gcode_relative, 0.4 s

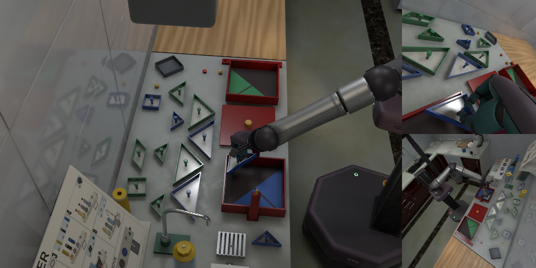R 539 406 99, 0 0 -100, 79 -61 0, 3, tips 16 35 124, 15 60 126, 6 45 63, -10 43 56, -22 42 51. Base. Camera 288 1352 1363, 25 -60 -76, -93 -38 0

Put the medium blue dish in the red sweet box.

G91 G1 X0.0 Y0.0 Z0.0 A0.0 B0.0 C0.0 S0.0
